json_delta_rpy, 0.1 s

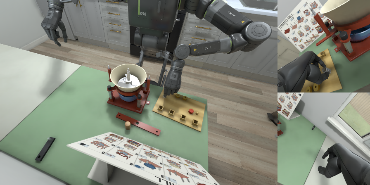R 412 -374 231, 0 0 -100, 100 -1 0, 16, tips 15 25 124, 15 69 125, 7 44 74, -10 40 66, -21 39 60. L 397 207 43, 0 0 -100, -100 0 0, 7, tips 15 -30 124, 16 -61 126, 6 -44 67, -10 -40 59, -21 -40 54. Base. Camera 866 191 562, -62 -19 -76, -32 95 3

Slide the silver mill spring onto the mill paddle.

{"right": {"position": {"x": 0.5, "y": 0.2, "z": 0.0}}, "left": {"position": {"x": 0.3, "y": -0.5, "z": 10.0}, "grip": 0.00, "ring": {"ring_x": 0.0, "ring_y": -0.4, "ring_z": -1.2}, "little": {"little_x": -0.5, "little_y": -1.2, "little_z": -1.0}}}
